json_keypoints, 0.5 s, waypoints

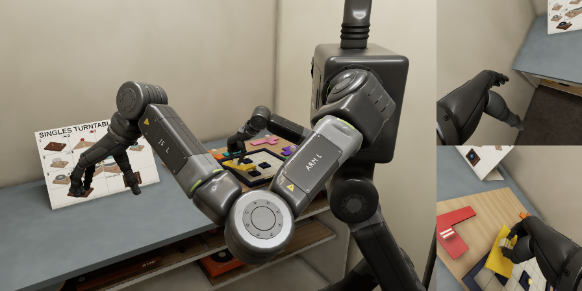R 328 -365 100, 0 -2 -100, 86 -50 1, 9, tips 15 29 124, 15 61 125, 7 45 62, -10 43 56, -22 42 51. L 514 314 331, 0 0 -100, -100 0 0, 96, tips 15 12 123, 21 -106 124, 4 -106 125, -13 -107 122, -28 -104 102. Base. Camera 164 901 680, 17 -91 -38, -98 -17 -4
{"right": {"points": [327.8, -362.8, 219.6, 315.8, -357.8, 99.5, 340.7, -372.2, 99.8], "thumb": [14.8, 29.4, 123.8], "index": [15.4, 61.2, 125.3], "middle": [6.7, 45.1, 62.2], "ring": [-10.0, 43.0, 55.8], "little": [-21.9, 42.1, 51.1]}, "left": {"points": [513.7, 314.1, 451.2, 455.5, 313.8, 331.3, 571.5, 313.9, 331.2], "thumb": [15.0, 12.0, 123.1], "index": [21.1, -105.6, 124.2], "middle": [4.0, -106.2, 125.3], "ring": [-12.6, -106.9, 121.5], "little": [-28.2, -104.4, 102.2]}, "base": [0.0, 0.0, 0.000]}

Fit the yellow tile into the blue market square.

{"right": {"points": [288.7, -360.6, 198.9, 279.9, -355.6, 78.9, 292.5, -371.1, 79.0], "thumb": [16.0, 42.6, 120.1], "index": [17.4, 48.4, 121.2], "middle": [6.6, 45.2, 62.1], "ring": [-10.1, 43.4, 55.6], "little": [-21.6, 42.2, 51.2]}, "left": {"points": [513.2, 314.0, 451.5, 455.0, 313.8, 331.6, 571.0, 313.9, 331.5]}, "base": [0.2, 0.6, 0.000]}
